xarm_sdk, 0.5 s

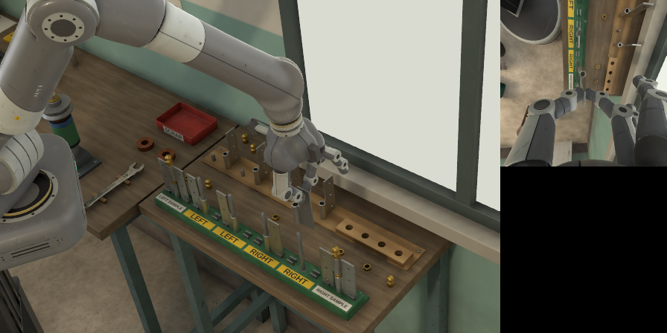R 578 -98 267, 7 6 -100, 85 52 9, 0, tips 0 -11 175, 30 95 176, 0 10 177, -30 95 176. Camera 301 -1243 1365, 12 75 -65, 95 -28 -14
arm.set_servo_cartesian([578.3, -98.0, 267.4, 174.6, -0.7, 121.6])
arm.set_gripper_position(0)
arm.move_thumb(0.0, -10.9, 175.2)
arm.move_index(30.3, 94.7, 176.1)
arm.move_middle(0.0, 9.6, 177.2)
arm.move_ring(-30.3, 95.3, 176.3)

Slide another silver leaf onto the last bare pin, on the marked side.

arm.set_servo_cartesian([574.9, -106.4, 249.1, 174.6, -0.7, 120.9])
arm.move_thumb(0.0, 6.0, 167.0)
arm.move_middle(0.0, -16.9, 162.9)
